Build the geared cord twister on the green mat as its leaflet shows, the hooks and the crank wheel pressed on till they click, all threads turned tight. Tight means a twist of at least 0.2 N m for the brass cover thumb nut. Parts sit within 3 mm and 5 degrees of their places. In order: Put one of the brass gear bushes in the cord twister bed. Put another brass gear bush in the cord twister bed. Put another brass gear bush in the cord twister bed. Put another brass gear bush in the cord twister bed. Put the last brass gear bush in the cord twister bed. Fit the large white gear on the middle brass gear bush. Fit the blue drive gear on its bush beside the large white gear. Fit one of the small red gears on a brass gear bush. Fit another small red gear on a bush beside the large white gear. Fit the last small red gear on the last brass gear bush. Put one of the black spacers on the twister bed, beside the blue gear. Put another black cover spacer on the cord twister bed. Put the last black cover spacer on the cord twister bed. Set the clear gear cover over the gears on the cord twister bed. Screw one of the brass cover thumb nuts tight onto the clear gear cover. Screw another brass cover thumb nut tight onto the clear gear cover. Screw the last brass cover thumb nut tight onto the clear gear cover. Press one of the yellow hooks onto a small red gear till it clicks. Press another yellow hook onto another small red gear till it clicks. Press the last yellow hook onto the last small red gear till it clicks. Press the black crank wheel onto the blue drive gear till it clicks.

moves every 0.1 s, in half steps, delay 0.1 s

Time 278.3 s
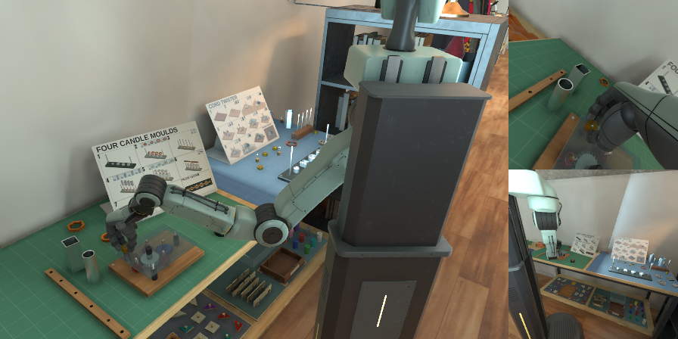C529 R406690467500600499419500559015t513539647i531571649m508575650r487552567e514664463

R502498501500526500500
R502498501501526498500t515535485m499479490
R502498501501526498500
R502498501500526500500t517535485
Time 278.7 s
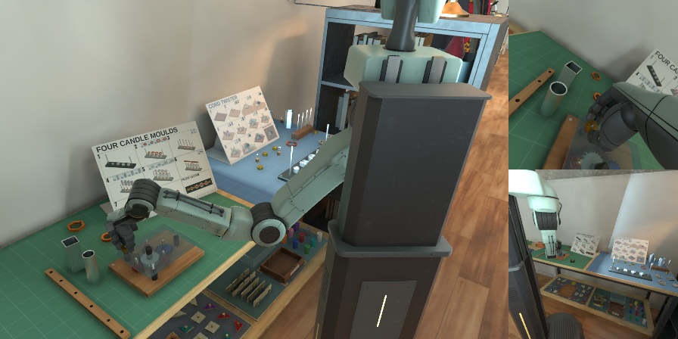C529 R406690467499600500432500573014t511539647i531571649m508575650r487552567e511662461

R502498501500526500500
R502498501500526500500t520535485i497485494
R502498501501526498500
R500498500501526498500
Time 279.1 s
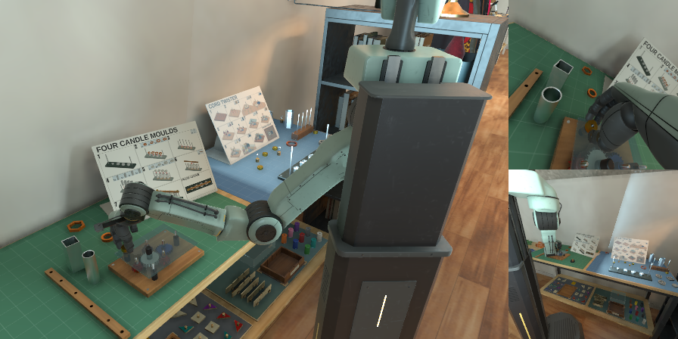C529 R406690468499600500446499584014t511540647i531571649m509575650r487552567e508659459

R500498500500528500500t521535485i496484494m498479490
R500498500498528499500
R500498500498526499500t523535485
R500498500500526500500
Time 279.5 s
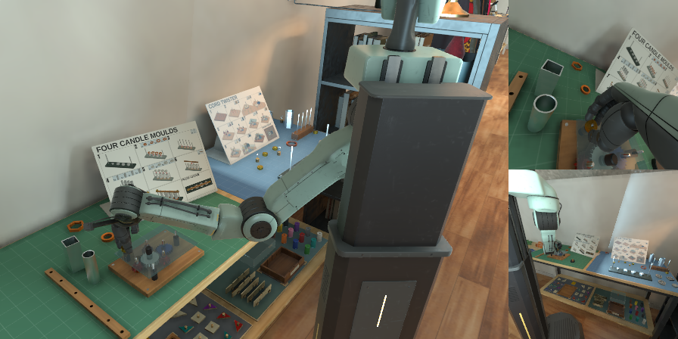C529 R406690468499600500463500593013t511540647i533570649m507574650r487552567e504654457

R500498500500520500500t524535484i495484493
hold
hold
Rt502531487i495483493m500475488
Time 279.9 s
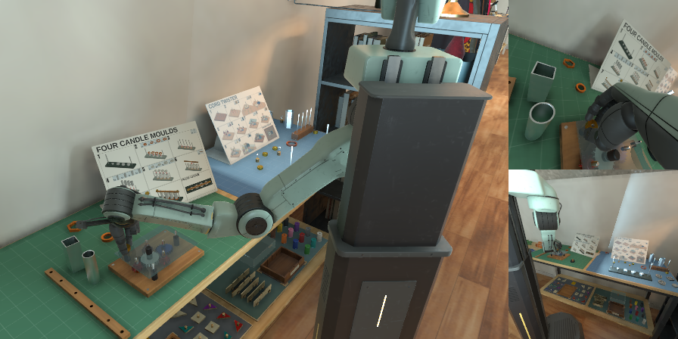C529 R406690467499600500475499597009t530543647i532569648m507575650r487552567e501651456

Rt491512496i497486495m500483492
Rt490506498i499490496m500489494r500499502
Rt487489504i501501499m500500498r500498506
Rt485473508i501511501m501510501r500496509
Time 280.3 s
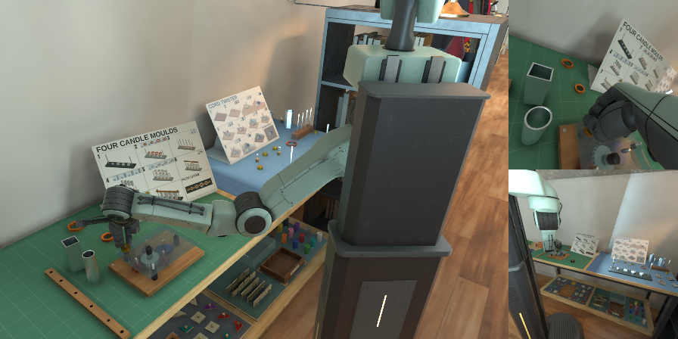C529 R406690469499600500476499597000t536561641i530569649m507569649r487552568e501650456

Rt485469508i501512501m500512501r500499508
Rt486467508m500511501r500499506
Rt485473505m500505501
Rt493492501m500501500
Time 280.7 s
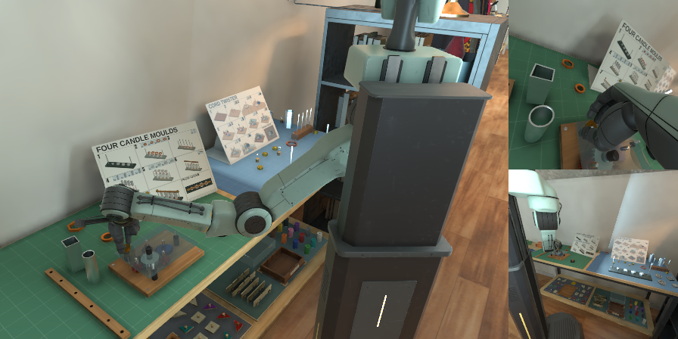C529 R406690467499600500476500597028t524534648i531581650m508582650r487549578e501650455

Rt499502500r500500501
R500488500t502506500
R500472500t502504500
R500472500
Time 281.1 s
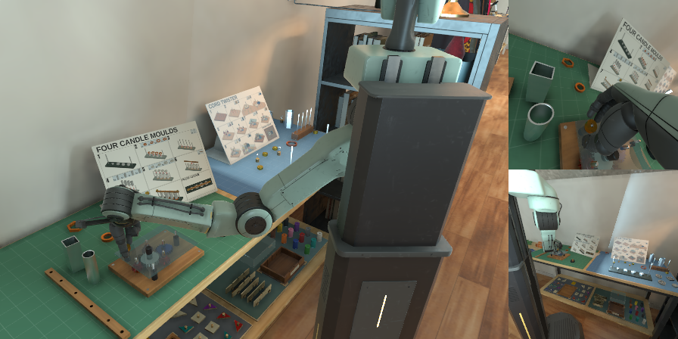C529 R406689468499600500476500597035t518528649i531582650m508583650r487548580e501650456

R502484501
hold
R500498500
hold
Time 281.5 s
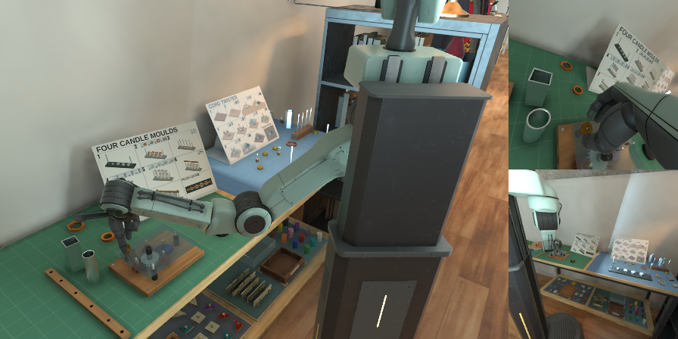C529 R406685468499600500476500597034t519529649i531582650m508583650r487548580e500650455

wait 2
R500494500
R500482500e498478499
R500466500e498460499
R500454500e498452499
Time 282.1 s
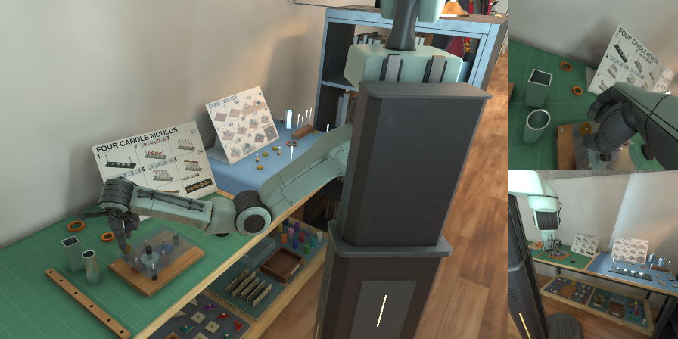C529 R406683468499600500476500597034t519529649i531582650m508583650r487548580e500648455

R502446501e496454499
R500446500e496454499
R500454500e498456499
R502458501e498456499
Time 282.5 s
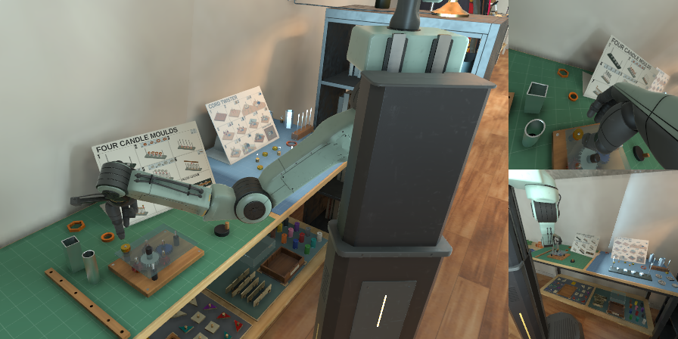C529 R406672468499600500476500597034t519529649i531582650m508583650r487548580e500637455

R502458501e498456499
R500458500e498456499
R500468500e500460500
R500484500e500474500
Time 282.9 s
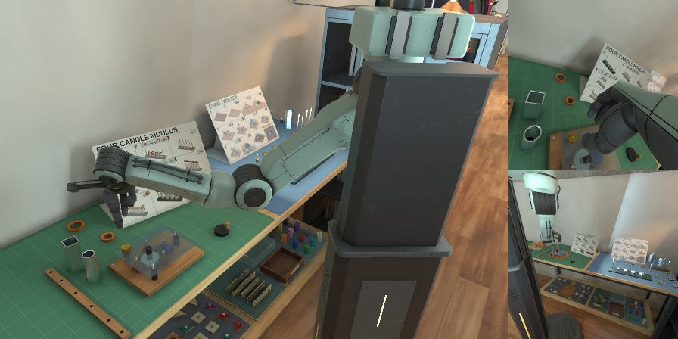C529 R406662468499600500476500597034t519529649i531582650m508583650r487548580e500628455

hold
hold
R500498500500500500500
hold
